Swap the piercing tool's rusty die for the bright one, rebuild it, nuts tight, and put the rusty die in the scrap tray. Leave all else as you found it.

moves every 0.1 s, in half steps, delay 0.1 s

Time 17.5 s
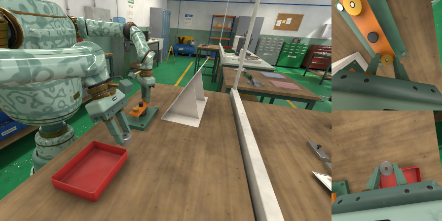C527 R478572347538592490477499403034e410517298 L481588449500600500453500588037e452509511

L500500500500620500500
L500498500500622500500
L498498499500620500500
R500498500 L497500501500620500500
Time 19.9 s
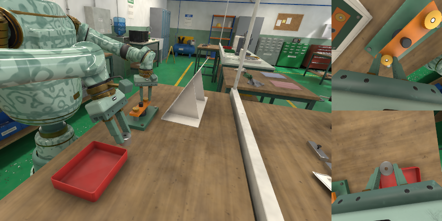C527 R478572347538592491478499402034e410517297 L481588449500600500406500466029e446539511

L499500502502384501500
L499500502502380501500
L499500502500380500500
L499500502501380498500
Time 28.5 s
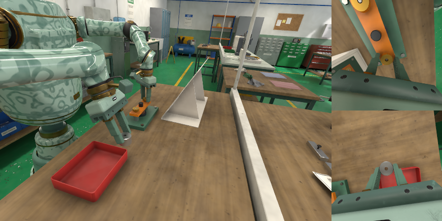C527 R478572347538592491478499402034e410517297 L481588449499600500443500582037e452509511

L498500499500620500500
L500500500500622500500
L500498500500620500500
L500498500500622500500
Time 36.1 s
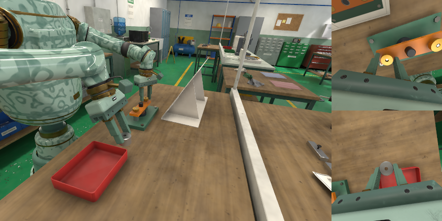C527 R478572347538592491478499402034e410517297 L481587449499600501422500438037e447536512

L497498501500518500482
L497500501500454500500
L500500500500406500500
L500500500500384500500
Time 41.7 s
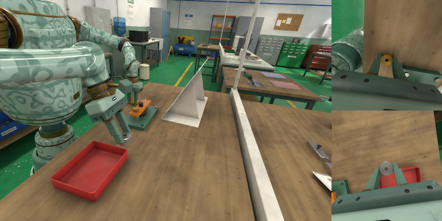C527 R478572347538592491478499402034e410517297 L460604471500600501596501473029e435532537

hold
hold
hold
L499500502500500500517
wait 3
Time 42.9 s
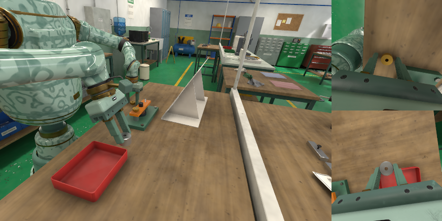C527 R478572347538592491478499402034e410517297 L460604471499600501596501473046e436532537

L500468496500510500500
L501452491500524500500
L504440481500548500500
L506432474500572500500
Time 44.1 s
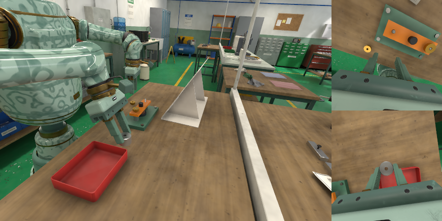C527 R478572347538592491478499402034e410517297 L466578449499600501481501402046e448522519

L519502421498602499500e510538417
L519502421498602499500
L517508424498600499500
L515516432498594499500
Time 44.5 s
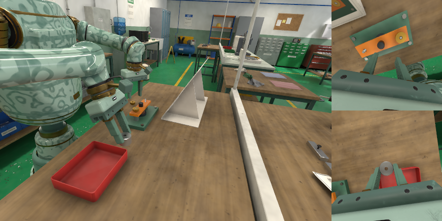C527 R478572347538592491478499402034e410516297 L470578432499600501419499442046e451529501

L513526447498576499500
L509534466499552497500
L506534483499528497500
L501532494
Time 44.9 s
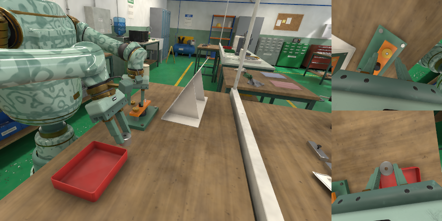C527 R478572347538592491478499402034e410516297 L473583421499600501400499495046e450536488

L500524500498502499500
L499514502
L499506502
hold
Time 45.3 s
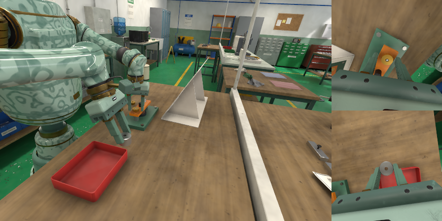C527 R478572347538592491478499402034e410516297 L474588420499600500400499500046e448540486

hold
L500498500500452500473
L497498501500406500500
L497498501501386498500
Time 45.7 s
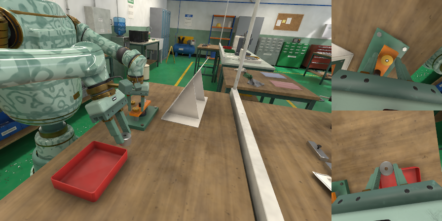C527 R478572347538592491478499402034e410516297 L474589420499600500401499487046e448540487

L499500502501388498500
L499500502500386500500
L499500502500386500500e505486503
L499500502500388500500
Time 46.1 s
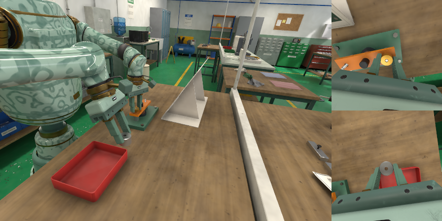C527 R478572347538592491478499402034e410516297 L474588420500600500445500417029e450535488

L499500502502386501500
L499500502502386501500
L497500501502386501500
L497500501502386501500
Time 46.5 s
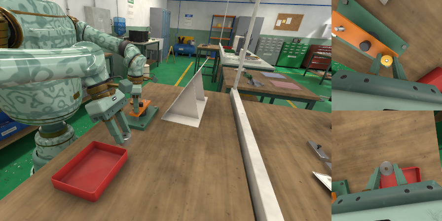C527 R478572347538592491478499402034e410516297 L474588420500600500515500401029e451531489

L497500501502388501500
L497500501502388501500
L499500502502388501500
L500500500502388501500
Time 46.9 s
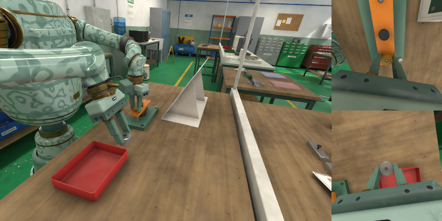C527 R478572347538592491478499402034e410516297 L474588420500600500589500455029e453526489

L500500500502386501500
L500500500500386500500
L500500500500386500500
L500500500500386500500
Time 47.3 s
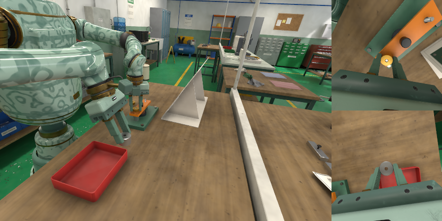C527 R478572347538592491478499402034e410516297 L473588420500600500593500537029e453520488

L500500500500388500500
L500500500500388500500
L502500501500386500500
L502500501500388500500
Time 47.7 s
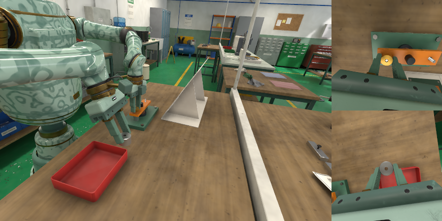C527 R478572347538592491478499402034e410516297 L473588420500600500533500594029e454515487

L501500503500388500500
L501500503500388500500
L501500503500394500500
L501500503500432500500
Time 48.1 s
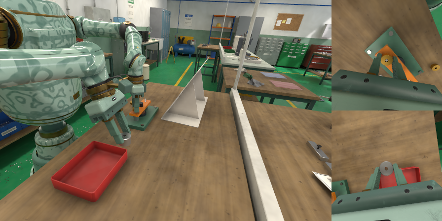C527 R478572347538592491478499402034e410516297 L473588420500600500452500588029e454509485

L501500503503484499510
L501500503502546501508
L499500502500596500500
L499500502498616499500
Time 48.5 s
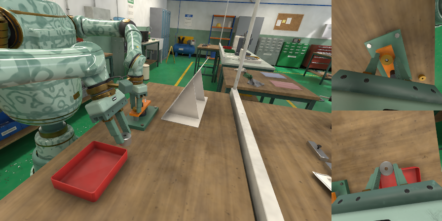C527 R478572347538592491478499402034e410516297 L474588420499600501439499579037e454508484

L498498499500620500500
L498498499500620500500
L500500500500620500500
L500500500500618500500
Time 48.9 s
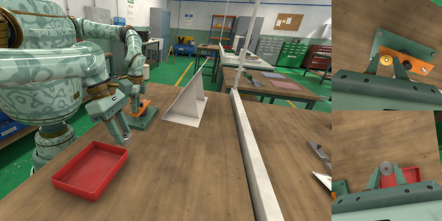C527 R478572347538592491478499402034e410516297 L473588420500600500524500597037e454514487

L498498499500622500500
L498498499500620500500
L499500502500620500500
L499500502500620500500
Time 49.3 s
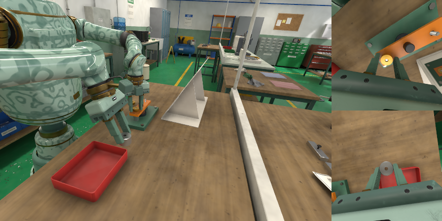C527 R478572347538592491478499402034e410516297 L474588420500600500590500543037e453520488

L500500500500620500500
L498500499500620500500
L497500501500622500500
L499498502498620499500
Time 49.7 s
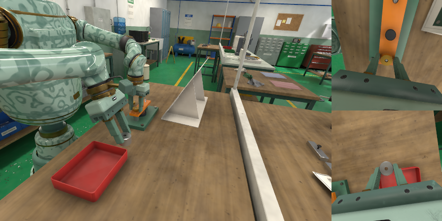C527 R478572347538592491478499402034e410516297 L474588420499600500590501456037e452526488

L500498500498620499500
L500500500500622500500
L500500500500620500500
L498500499500620500500
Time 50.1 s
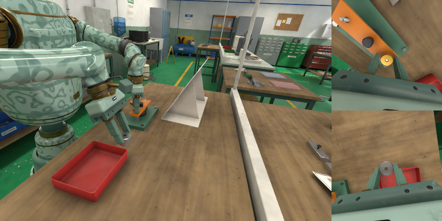C527 R478572347538592491478499402034e410516297 L474588420499600500521500402037e451531488

L498498499498620499500
L497500501498618499500
L499500502500620500500
L500500500500622500500
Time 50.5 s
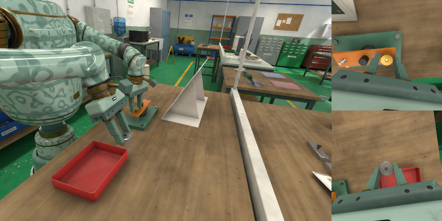C527 R478572347538592491478499402034e410516297 L473588420499600500437500422037e450536488

L498498499500610500500e490526494
L497498501498570499500
L499500502500518500482
L500500500500454500500
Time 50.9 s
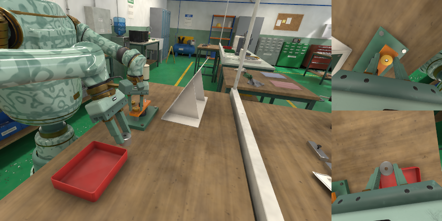C527 R478572347537592491478499402034e410517297 L473588420500600500401500486037e448540487

L500498500500404500500
L500498500500382500500
L500498500500380500500
L500500500500380500500
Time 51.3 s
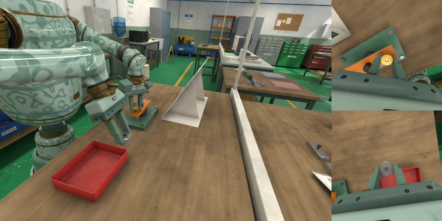C527 R478572347538592491478499402034e410517297 L473588420499600500424500435028e449537488

L500500500501380498500
L500500500503380499500
L500500500502378501500
L500500500500378500500
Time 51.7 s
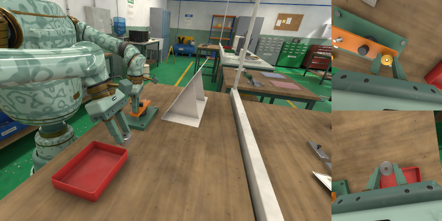C527 R478572347538592491478499402034e410517297 L473588420500600500503500400028e451532488

L499500502500380500500
L501500503500380500500
L501500503500382500500
L499500502500378500500
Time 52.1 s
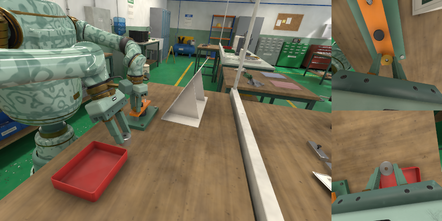C527 R478572347538592491478499402034e410517297 L473588420500600500580500440028e452527489

L499500502502378501500
L499500502502380501500e503480495
L499500502502380501500
L499500502500380500500
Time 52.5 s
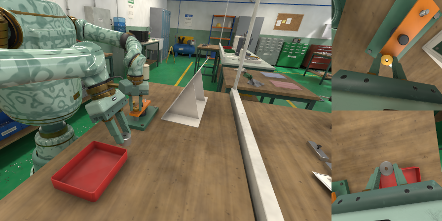C527 R478572347538592491478499402034e410517297 L474588420500600500597500526028e453521488

L499500502500380500500
L499500502500378500500
L499500502502380501500
L499500502502382501500
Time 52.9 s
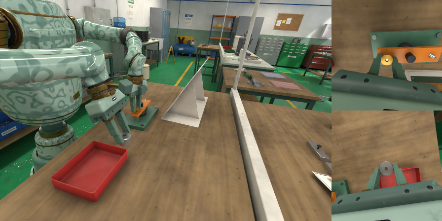C527 R478572347538592491478499402034e410517297 L474588420500600500539500592028e454516487

L499500502501382498500
L499500502501380498500
L499500502500386500500
L499500502500430500500
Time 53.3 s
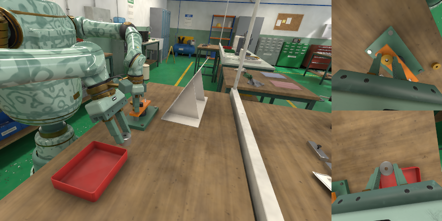C527 R478572347538592491478499402034e410517297 L474588420500600500453500588028e454509485

L499500502502474501500
hold
hold
L499500502500552500510
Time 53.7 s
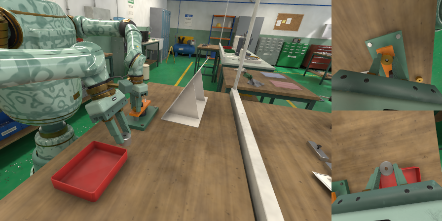C527 R478572347538592491478499402034e410517297 L474588420500600500428500569028e454507484

L499500502500602500509
L499500502500620500500
L500500500500618500500
L498498499500620500500
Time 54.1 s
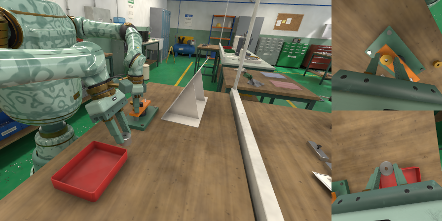C527 R478572347538592491478499402034e410516297 L474588420500600500478500598037e454511486

L498498499500620500500
L499500502500622500500
L499500502500618500500
L498500499500618500500
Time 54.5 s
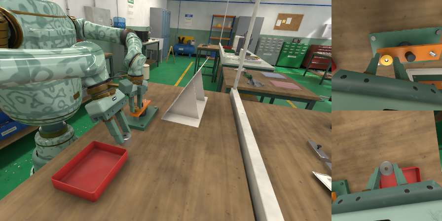C527 R478572347538592491478499402034e410516297 L474588420500600500563500577037e454518488

L498500499500618500500
L500500500500622500500
L500498500500620500500
L499498502500618500500
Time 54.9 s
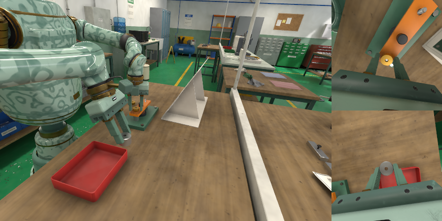C527 R478572347538592491478499402034e410516297 L474588420499600500600501499037e453524488

L497500501498620499500
L498500499498620499500
L500500500500622500500
L500500500500620500500
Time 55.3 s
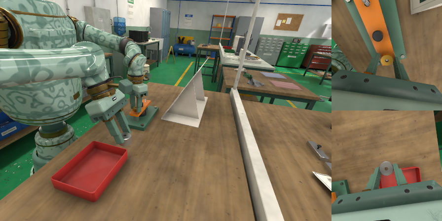C527 R478572347538592491478499402034e410516297 L474588420499600500561500421037e452529489

L498498499498618499500
L497498501498620499500
L499500502500620500500
L500500500500620500500
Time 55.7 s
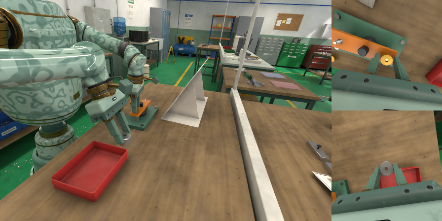C527 R478572347538592491478499402034e410516297 L474588420499600500477500403037e450534488

L498500499498620499500
L498498499498622499500
L499498502500612500500
L499500502500570500500
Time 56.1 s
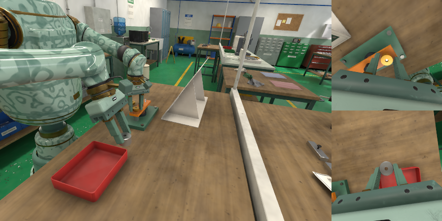C527 R478572347538592491478499402034e410517297 L474588420499600500409500458037e449538487

L498500499500518500482
L500498500500454500500
L500498500501404498500e505488503
L500498500501382498500
